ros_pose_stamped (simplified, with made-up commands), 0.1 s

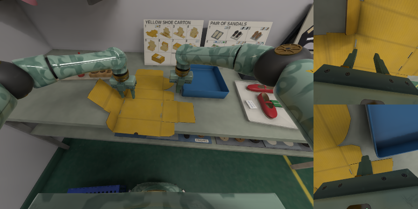R 608 -122 54, 0 0 -100, -10 -99 0, 0. L 557 154 64, -2 -1 -100, -10 -100 1, 50. Base. Head 0 52. Camera 163 -1 494, 61 0 -79, 0 -100 0
right_pose: {position: {x: 0.6078, y: -0.1225, z: 0.0537}, orientation: {x: -0.999, y: 0.050, z: 0.002, w: 0.002}}
right_gripper: {position: 0.0000}
left_pose: {position: {x: 0.5569, y: 0.1541, z: 0.0638}, orientation: {x: 0.999, y: -0.048, z: -0.008, w: 0.007}}
left_gripper: {position: 0.0498}
base: {forward: 0.0000, left: 0.0000, turn_left: 0.000}
head: {pan: -0.001, tilt: 0.909}

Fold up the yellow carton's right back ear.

right_pose: {position: {x: 0.6096, y: -0.1255, z: 0.0537}, orientation: {x: -0.999, y: 0.050, z: 0.001, w: 0.000}}
left_pose: {position: {x: 0.5579, y: 0.1541, z: 0.0581}, orientation: {x: 0.999, y: -0.048, z: -0.005, w: 0.008}}
left_gripper: {position: 0.0528}
head: {pan: 0.001, tilt: 0.908}
